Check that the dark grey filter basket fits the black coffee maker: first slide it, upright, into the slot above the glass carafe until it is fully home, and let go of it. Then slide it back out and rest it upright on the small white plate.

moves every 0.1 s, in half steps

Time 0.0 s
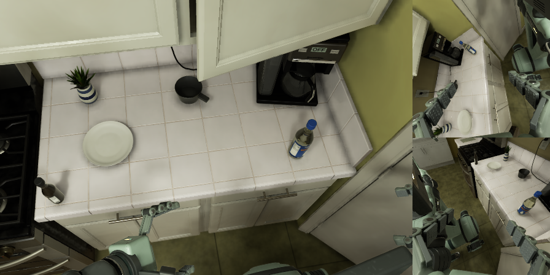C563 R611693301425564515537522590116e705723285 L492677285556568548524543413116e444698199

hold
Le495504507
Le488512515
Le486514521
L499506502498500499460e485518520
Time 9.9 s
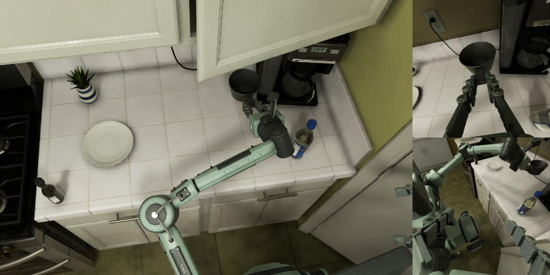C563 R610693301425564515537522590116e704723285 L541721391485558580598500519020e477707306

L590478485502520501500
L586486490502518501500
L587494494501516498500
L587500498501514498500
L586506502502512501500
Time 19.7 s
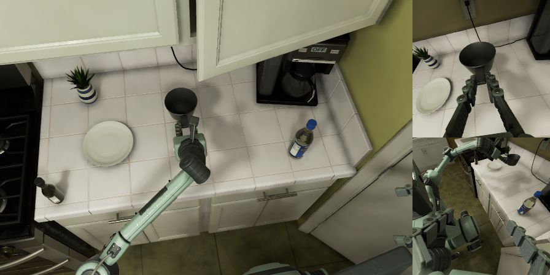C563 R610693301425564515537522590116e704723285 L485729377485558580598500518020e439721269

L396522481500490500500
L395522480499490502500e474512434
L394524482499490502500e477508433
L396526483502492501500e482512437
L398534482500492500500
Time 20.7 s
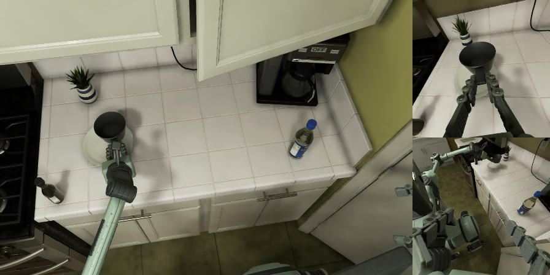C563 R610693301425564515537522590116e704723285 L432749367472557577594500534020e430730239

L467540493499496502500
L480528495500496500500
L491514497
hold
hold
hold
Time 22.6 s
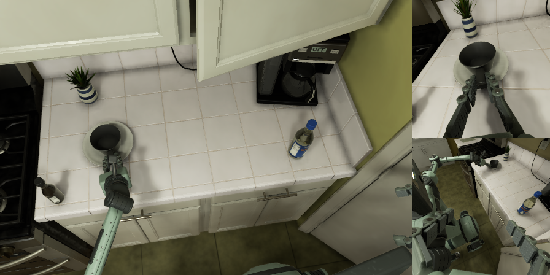C563 R611693301425564515537522590116e704723285 L427765365470557577593500537020e430733235

hold
hold
hold
hold
hold
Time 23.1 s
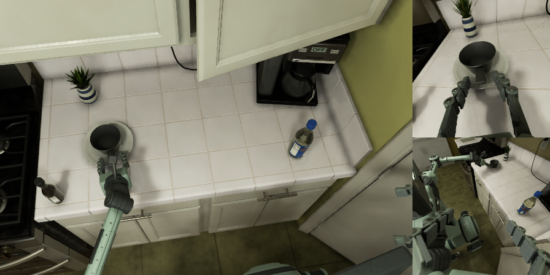C563 R611693301425564515537522590116e704723285 L427765365470557576593500537056e430733235

hold
L501498498
L503488492
L506476483
L510460472
L512448464
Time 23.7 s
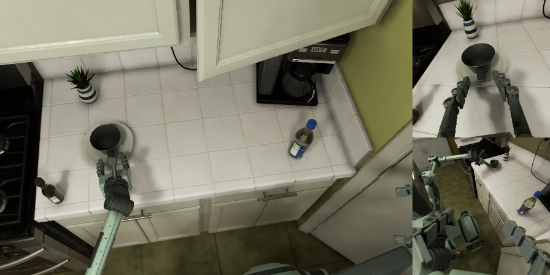C563 R610693301425564515537522590116e704723285 L429760362470557576593500536056e430732232

L514448465
L513458469
L508468477
L505480487
L502490494
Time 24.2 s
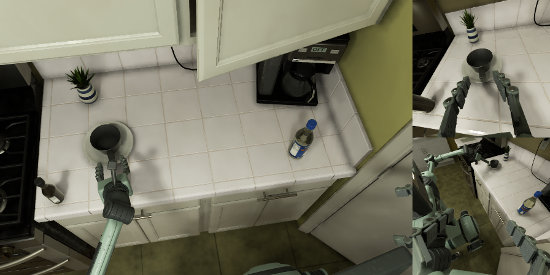C563 R611693301425564515537522590116e704723285 L431749354470557576593500537056e430730226

hold
hold
hold
hold
hold
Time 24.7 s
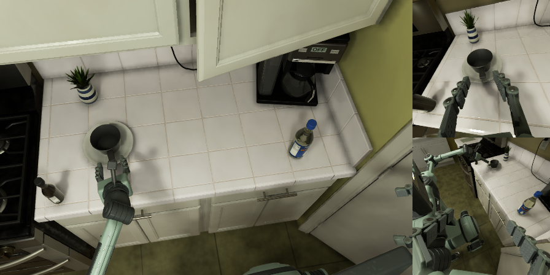C563 R610693301425564515537522590116e704723285 L432749354470557576593500537056e430730226

hold
hold
hold
hold
hold
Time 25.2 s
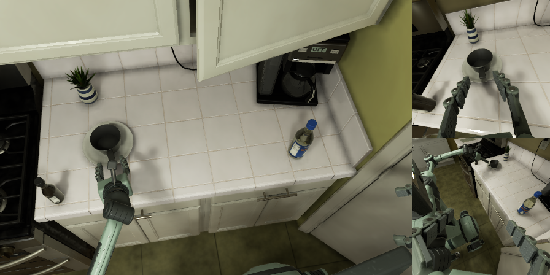C563 R610693301425564515537522590116e704723285 L432749354470557576593500537056e430730226

done
